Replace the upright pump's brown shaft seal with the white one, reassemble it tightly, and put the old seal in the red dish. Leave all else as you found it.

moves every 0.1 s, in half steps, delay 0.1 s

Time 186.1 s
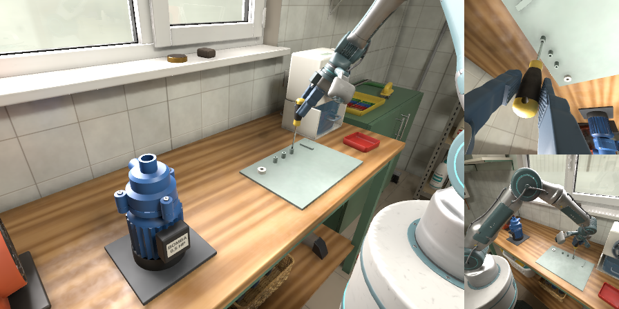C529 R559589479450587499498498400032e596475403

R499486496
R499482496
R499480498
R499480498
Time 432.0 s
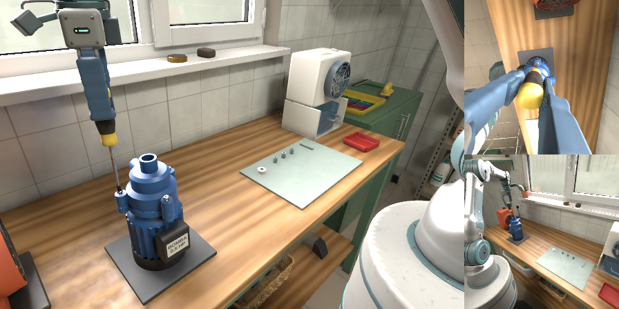C529 R446544359501600500457500590029e538464342

R490498486501388502500
R493498483501386502500
R497498482499386502500
R501498481499388502500
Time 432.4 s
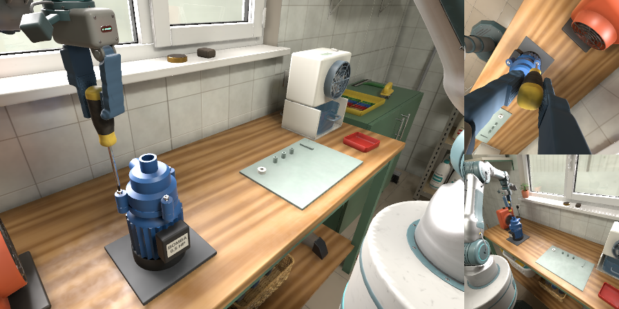C529 R443544356501600501402500521029e536466340

R503498482498388501500
R508498483498388501500
R510498485498392501500
R511498488498418501500
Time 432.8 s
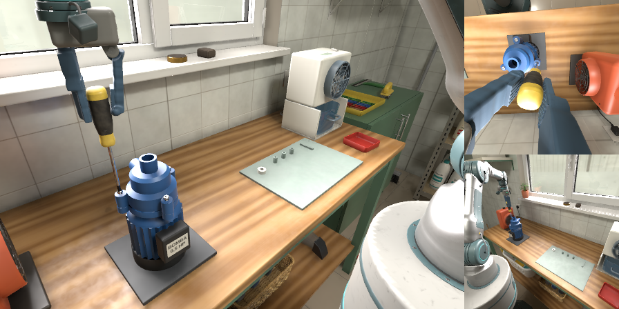C529 R443544354500600501413501451029e537465339

R509498495498446501500
R508498498498460499500
R507498496499462498500
R507498496500464500500
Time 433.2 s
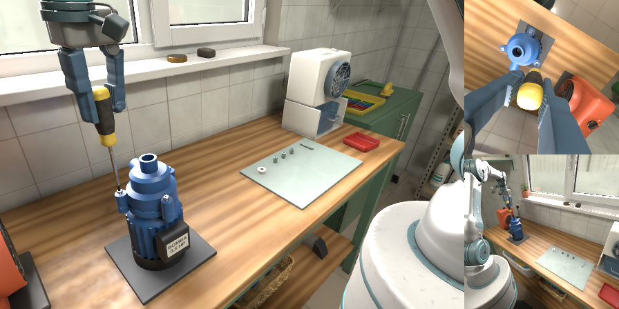C529 R445544353499600500445500417029e539464339

R507498496500464500500
R507498496500462500500
R507498496500462500500
R509498495500462500500
